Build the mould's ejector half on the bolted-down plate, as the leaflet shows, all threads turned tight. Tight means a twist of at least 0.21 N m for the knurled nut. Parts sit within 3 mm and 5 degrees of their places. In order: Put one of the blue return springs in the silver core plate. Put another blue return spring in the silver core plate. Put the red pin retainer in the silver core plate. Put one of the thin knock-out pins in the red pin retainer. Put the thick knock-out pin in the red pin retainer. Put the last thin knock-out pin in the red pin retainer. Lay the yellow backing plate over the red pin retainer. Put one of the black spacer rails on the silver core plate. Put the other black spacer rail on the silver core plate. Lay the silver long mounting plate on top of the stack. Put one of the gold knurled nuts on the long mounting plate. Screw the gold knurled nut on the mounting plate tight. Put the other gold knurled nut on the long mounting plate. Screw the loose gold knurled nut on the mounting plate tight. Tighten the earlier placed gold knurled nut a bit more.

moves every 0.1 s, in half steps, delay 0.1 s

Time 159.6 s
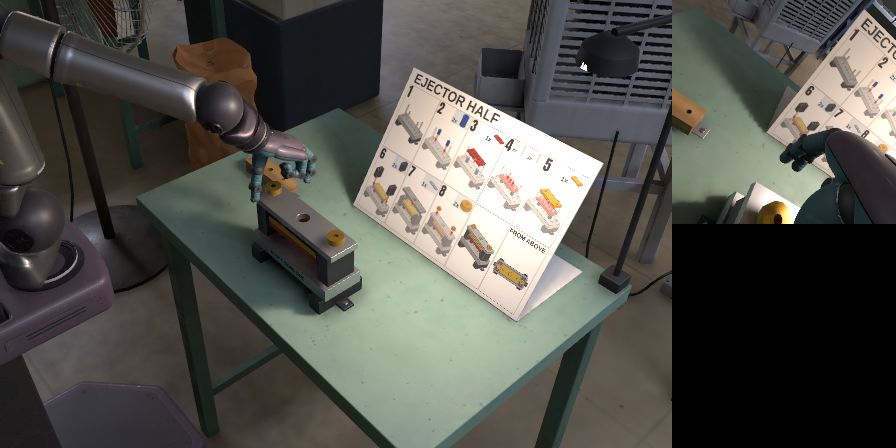C540 R477694514500600500580500561091t515493624i524598625m506599626r490540562l478540557e374611493

R521500517i500501500r500500502
R514500526r500500502l500500502
R507498532r500500502l500500501
R508498537
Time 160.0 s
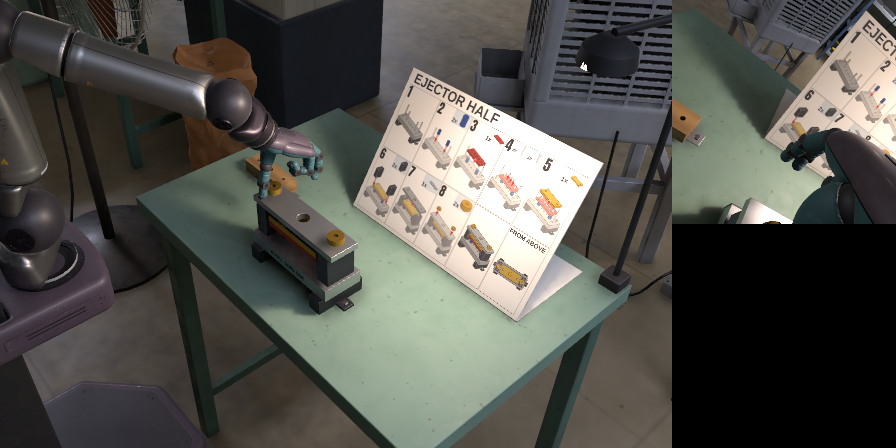C540 R480695517500600500580500560094t514491624i524599625m506599625r490540565l479539559e378611493

R518498537t501505501
R531500526t501508502
R538500511t499509502
R539500491t496509501
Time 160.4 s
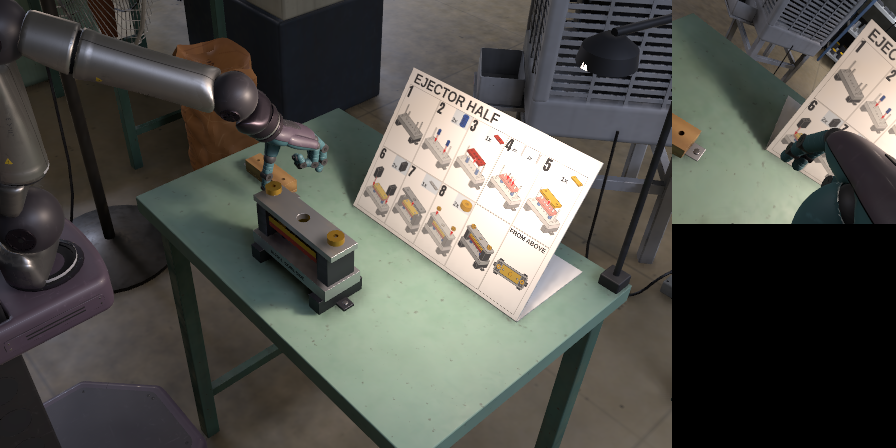C540 R482695522500600500580500560094t519491624i524599625m506599625r490540566l479539560e380612494

R533500473t494507501
R520498460t491504500
R503500453t489499500
R483498459t491495499
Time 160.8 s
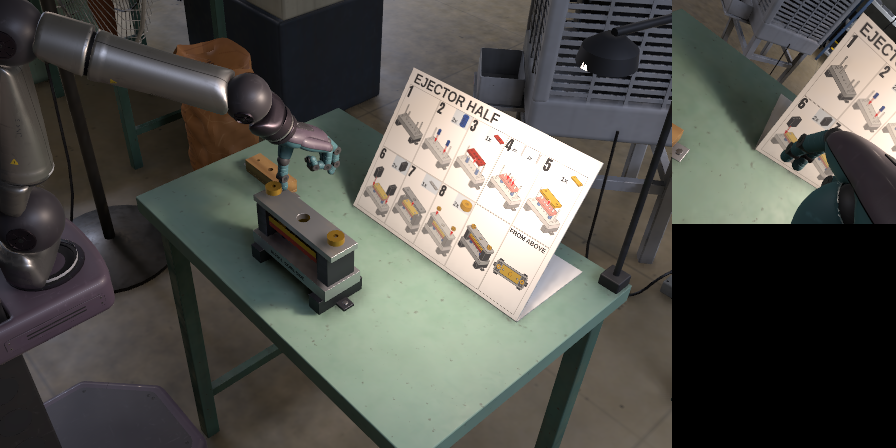C540 R487695520500600500580500560081t517503626i524599625m506599625r490540566l479539560e385612494

R469498468t494491498
R460498486t499489498
R458500504t503489498
R464500522t506490499
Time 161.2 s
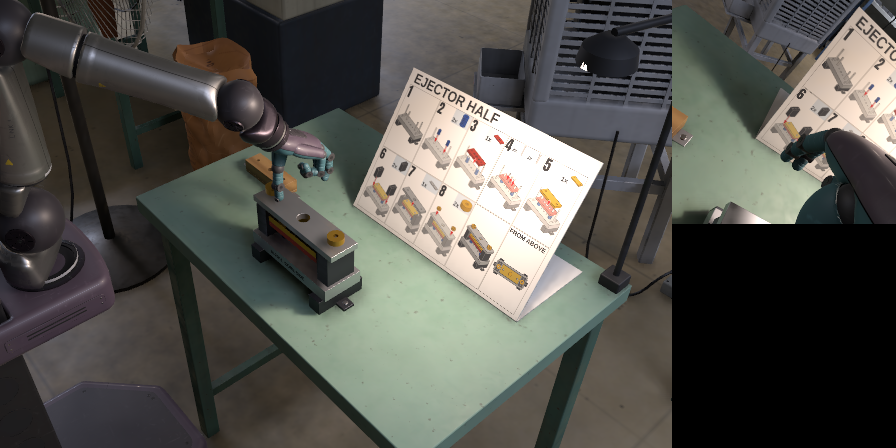C540 R484694515501600500580500560087t506498624i524599625m506599625r490540566l479539560e382612493

R475500535t508494499
R495500540t510499501
R512500538t510504502
R529500525t508507502
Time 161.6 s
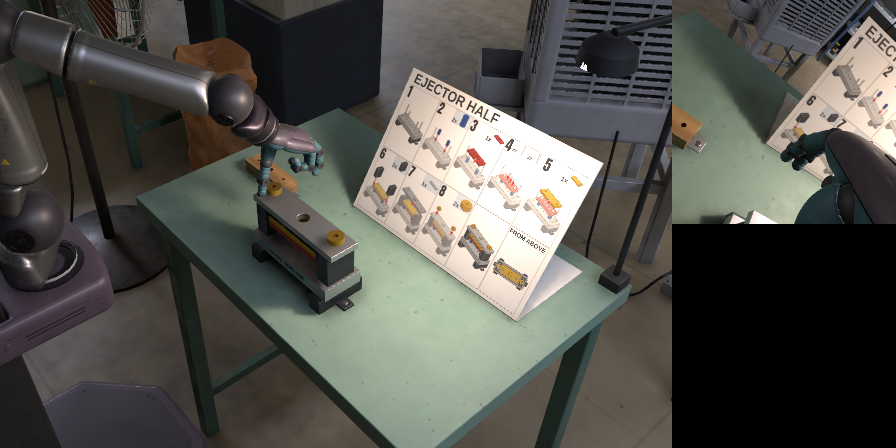C540 R480694520500600500579500561096t513485622i524599625m506599625r490540566l479539560e378611494

R538500511t504510503
R539500493t500511502
R533500475t496510502
R519498461t493507501
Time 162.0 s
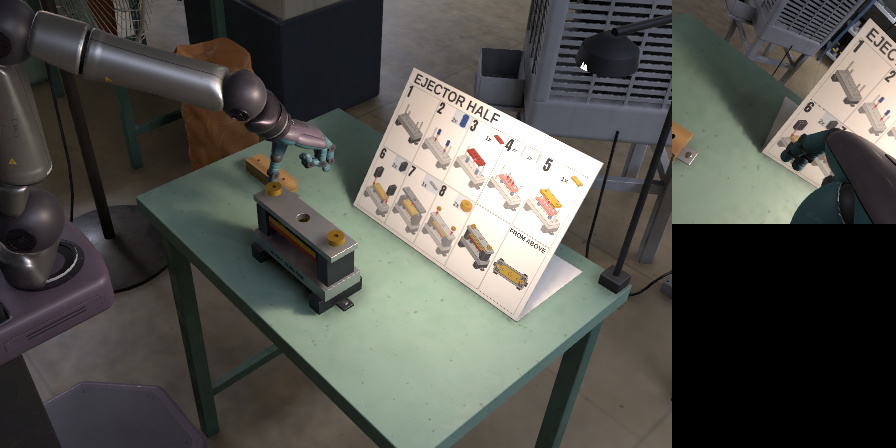C540 R485695522500600500580500560091t525494624i524599625m506599625r490540566l479539560e383612494

R503500453
R484500457t489497500
R467502465t488491499
R457502483t490484498
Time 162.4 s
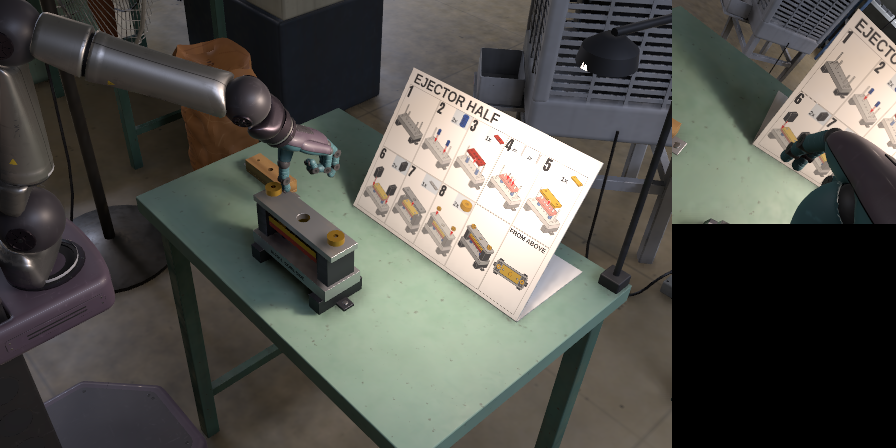C540 R487694517500600500580500560074t517510626i524599625m506599625r490540566l479539560e384612494

R454502501t497481497
R464500522t503484497
R477500536t507490498
R495500540t510496500
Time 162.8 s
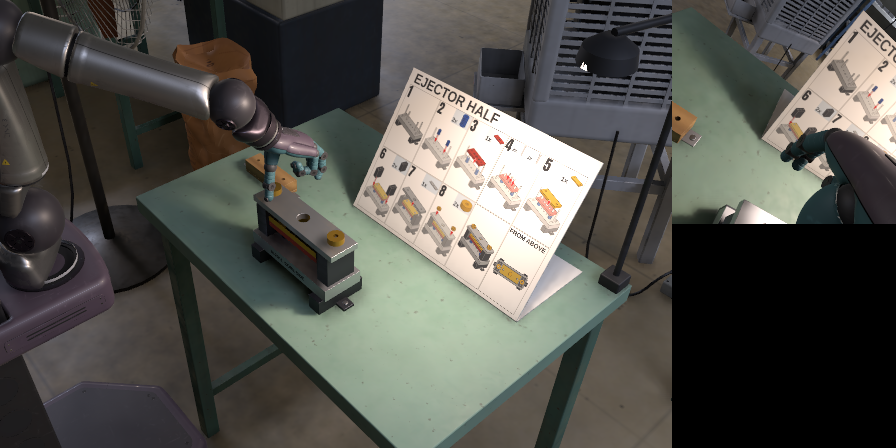C540 R481694517501600500580500561095t505489622i524599625m506599625r490540566l479539560e379611493

R512500538t510501501
R527500525t508506502
R537500509t504508502
R539500491t500508502
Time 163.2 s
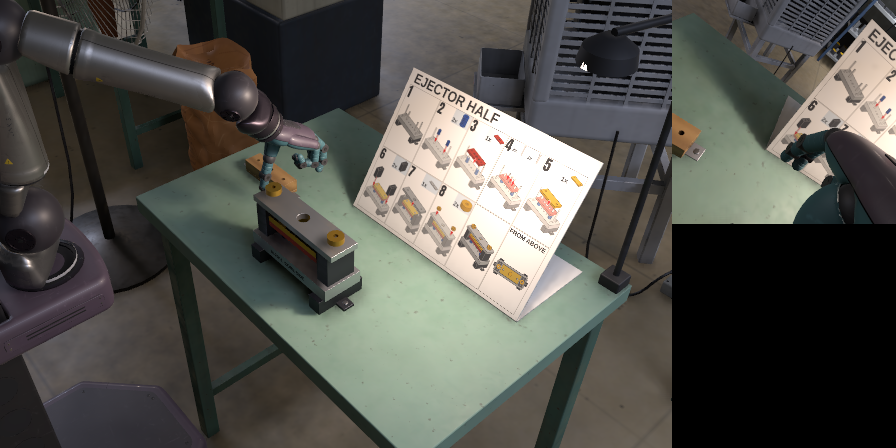C540 R482695522500600500580500560096t520486622i524599625m506599625r490540566l479539560e380612494

R533500475t496508502
R519498461t493507502
R505500454
R488502454t487501501
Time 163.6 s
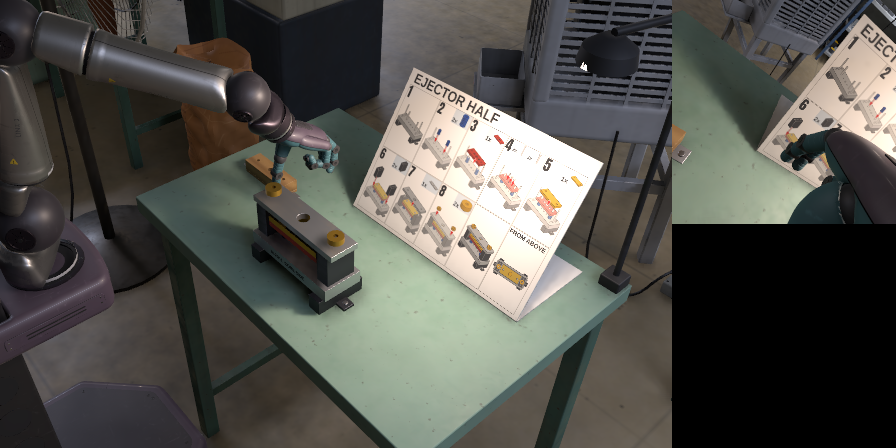C540 R487694521500600500580500560085t530499625i524599625m506599625r490540566l479539560e384612494

R472502461t486493499
R458504478t483486498
R454504493t482477496
R458506511t488469494
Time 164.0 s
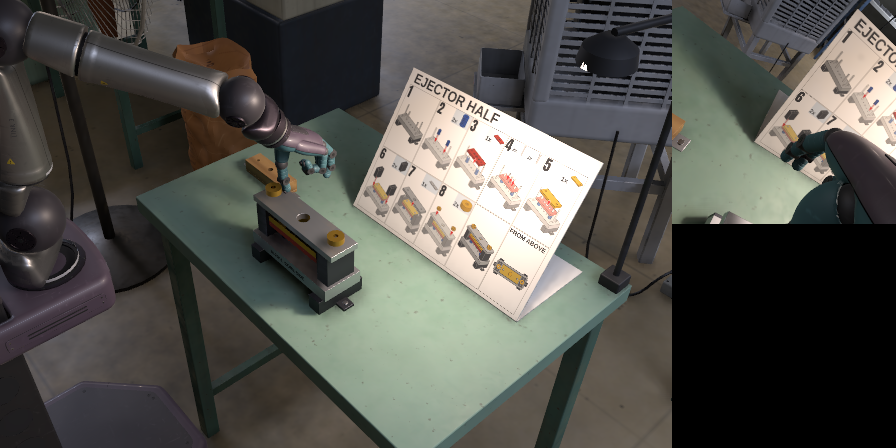C540 R484694516501600500580500560066t511518627i524599625m506599625r490540566l479539560e382612493

R469504528t498468493
R490500541t509479495
R512500538t508491498
R527500523t510503502
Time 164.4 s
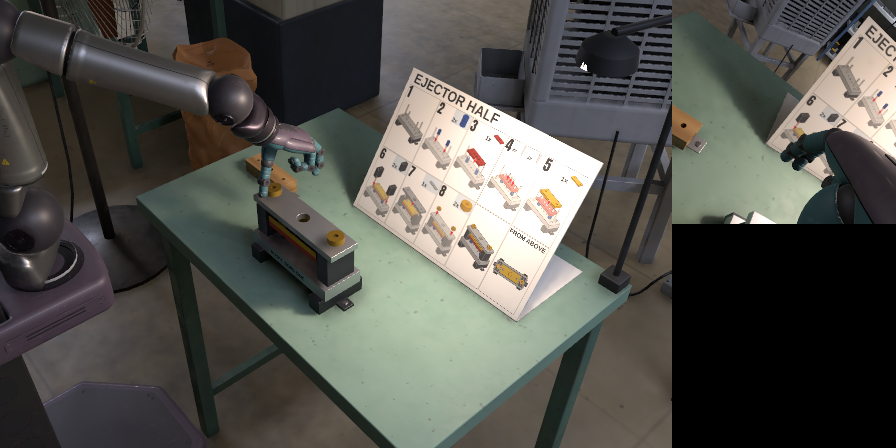C540 R480694520500600500580500561096t506481619i524599625m506599625r490540566l479539560e378611493

R535500510t508510504
R530500503t505514505
Rt500515504
R511500496t497512503
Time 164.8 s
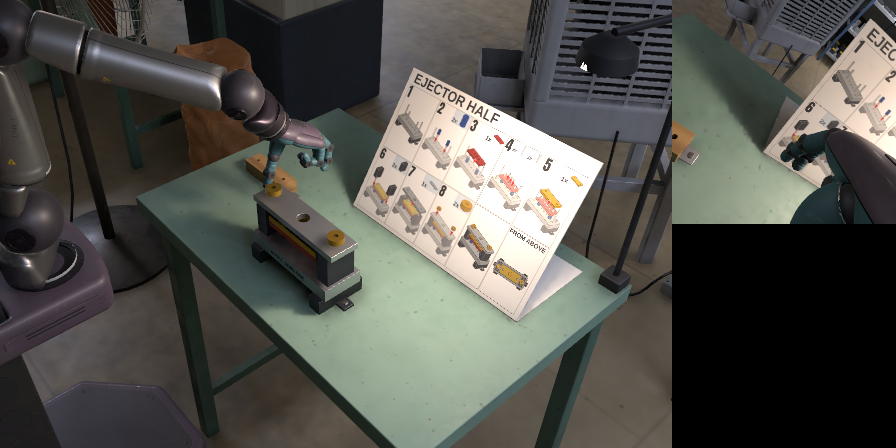C540 R484695523500600500580500560096t522487622i524599625m506599625r490540566l479539560e382612494

Rt494510502
Rt492506501
Rt491503501
R501498494t491502500
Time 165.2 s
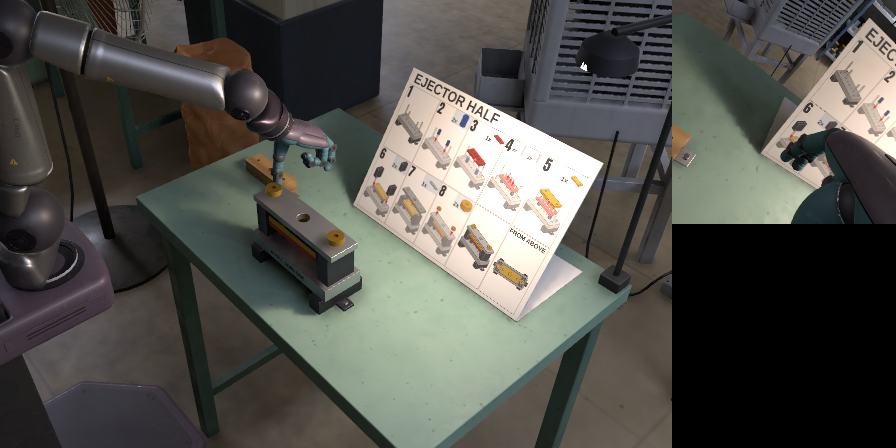C540 R485695523500600500580500560086t520498625i524599625m506599625r490540566l479539560e383612494

R508500483t492500500
R515500471t492498499
R511500462t493496499
R500500457t495494498
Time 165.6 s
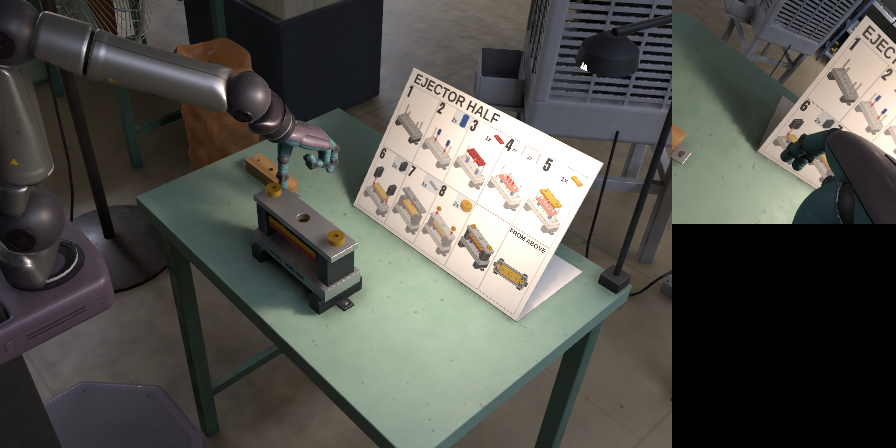C540 R487695521500600500580500560083t513501626i524599625m506599625r490540566l479539560e384612494

R481498460t496492498
R466498469t498490498
R460498486t502489498
R457500500t505491498
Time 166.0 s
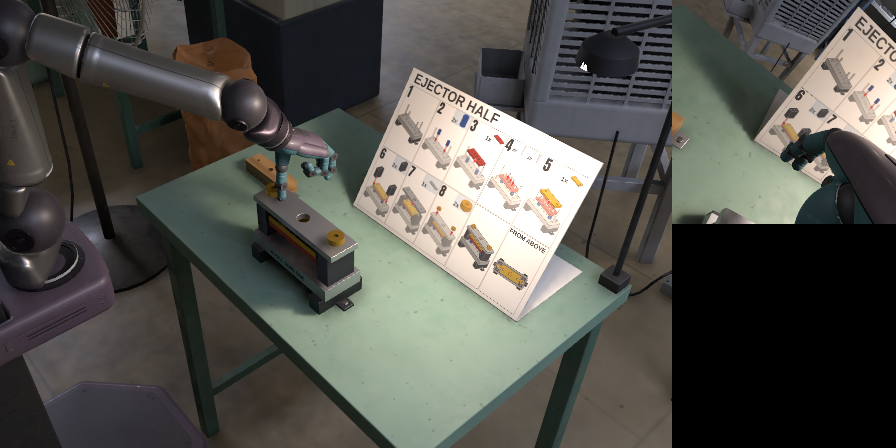C540 R485695515500600500580500560088t507497624i524599625m506599625r490540566l479539560e383612493

R459498500t507494499
R463498493t507498500
R459494476502500500500t504502501
R455490465506500499500t501505501
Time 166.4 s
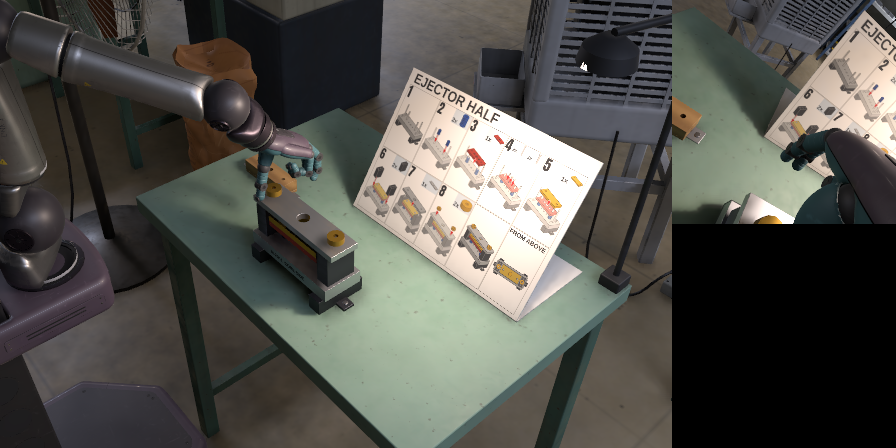C540 R478694515500600500580500561095t514489623i524599625m506599625r490540566l479539560e377611493

R462492470
R477494482504500499500
hold
hold
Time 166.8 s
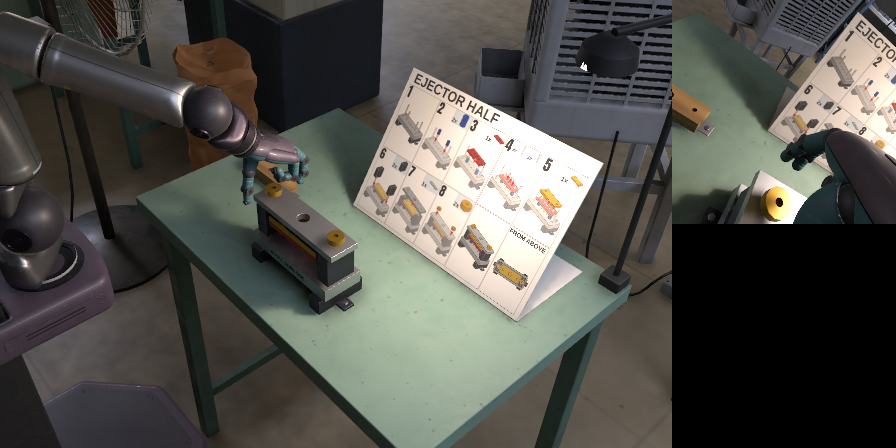C540 R473693511501600503580498561090t515494624i524599625m506599625r490540566l479539560e371611493

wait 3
R501500496
hold
hold
R500500498
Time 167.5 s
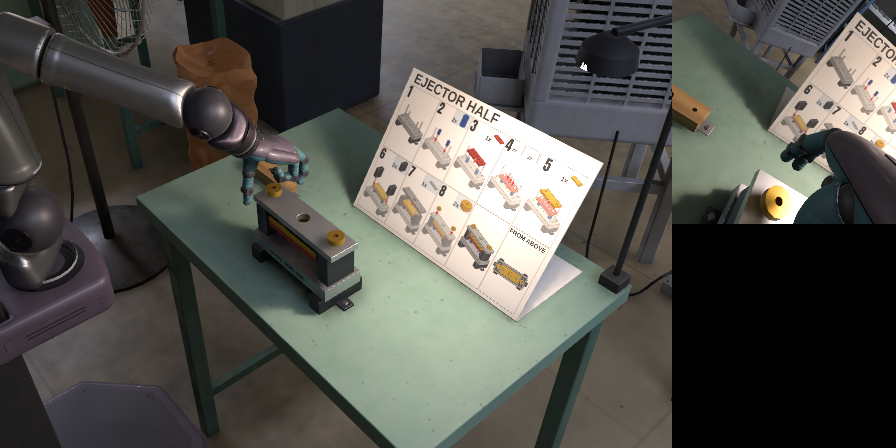C540 R473693510501600503580498561090t515494624i524599625m506599625r490540566l479539560e371611493

hold
hold
R526502502498500501500
R552504506496500501500
R574506509496500501500
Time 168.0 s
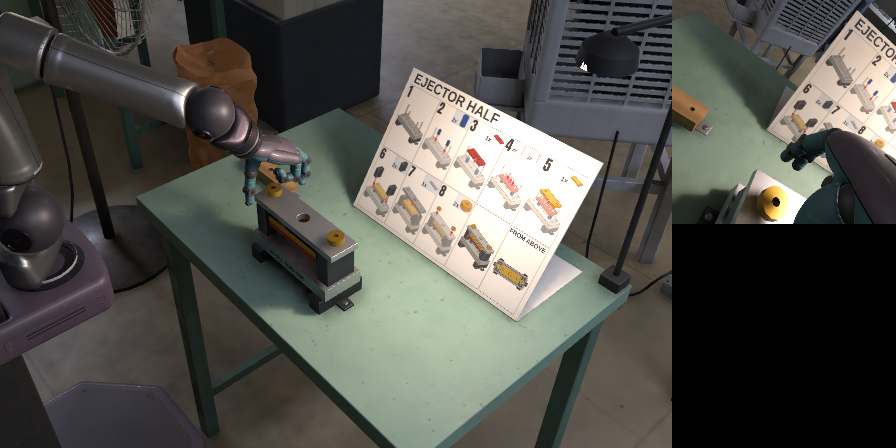C540 R475694510501600502580498561090t515494624i524599625m506599625r490540566l479539560e372611493

R574508509496500501500
R550506516
R518502521
R487498520
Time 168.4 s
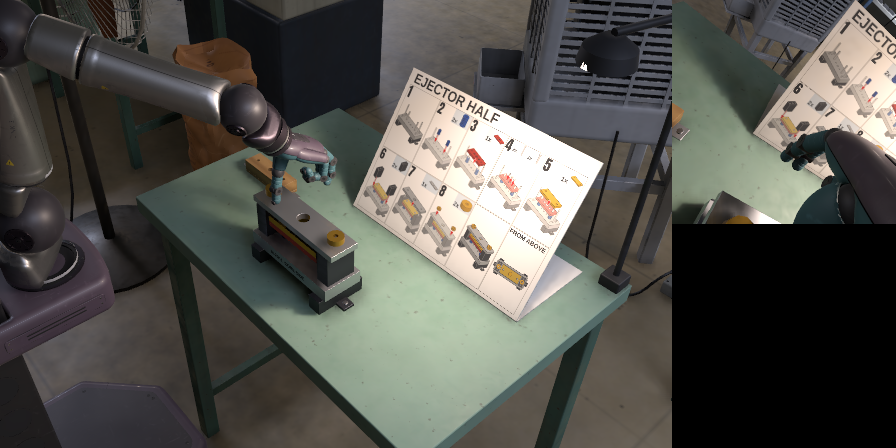C540 R486695513500600500580500561090t515494624i524599625m506599625r490540566l479539560e383612493

R468498515
R463498518
R467498525t504501501
R481500537
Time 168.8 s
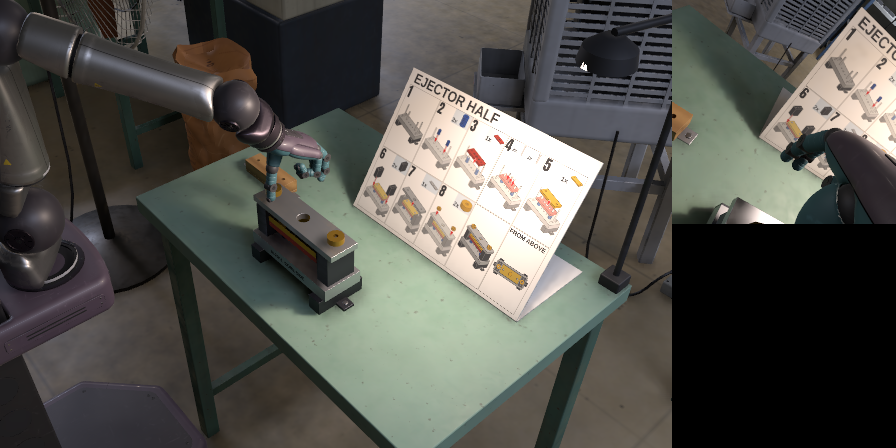C540 R482695515500600500579500561092t510493623i524599625m506599625r490540566l479539560e380612493

R492500541t508504502
R493500539
R485500527t505510503
R477498494t502510502
